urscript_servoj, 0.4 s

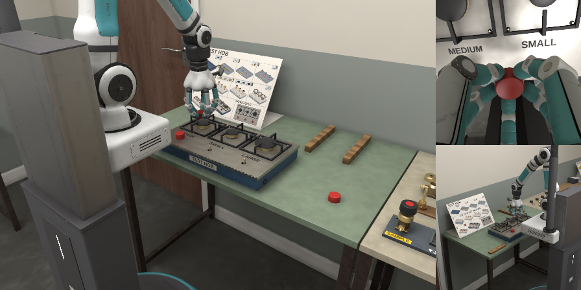R joints 2 1 140 1 39 147, 392 -10 173, 1 1 -100, -87 -50 -1, 28, tips 0 -21 146, 22 -7 146, 14 19 146, -13 18 146, -20 -6 146. Torso joints 695. Base. Camera -418 -760 632, 68 57 -47, 63 -77 -3
servoj([0.0379, 0.0161, 2.4419, 0.0136, 0.6770, 2.5696])
rq_move(209)
set_thumb([0.000, -0.021, 0.146])
set_index([0.022, -0.007, 0.146])
set_middle([0.014, 0.019, 0.146])
set_ring([-0.013, 0.018, 0.146])
set_little([-0.020, -0.006, 0.146])
set_torso([0.695])
set_base([0.000, 0.000, 0.0000])

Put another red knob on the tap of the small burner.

servoj([0.2101, -0.0273, 2.5057, -0.0047, 0.6597, 2.5181])
rq_move(233)
set_thumb([0.000, -0.007, 0.138])
set_index([0.002, -0.001, 0.135])
set_middle([0.000, -0.001, 0.133])
set_ring([0.001, 0.002, 0.134])
set_little([0.001, 0.000, 0.133])
set_base([0.000, 0.000, 0.0001])
